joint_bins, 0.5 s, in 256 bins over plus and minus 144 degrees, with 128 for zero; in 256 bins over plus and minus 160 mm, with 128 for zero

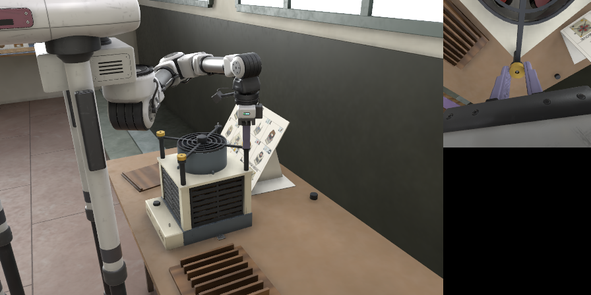R joints -57 94 74 138 75 98 126, 547 -63 289, 0 0 -100, 47 88 0, 25. Torso joints 688. Base. Camera 37 -982 725, 39 83 -40, 90 -43 -2

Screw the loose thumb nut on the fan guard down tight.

128 128 128 128 128 128 129 82 127 128 128 128
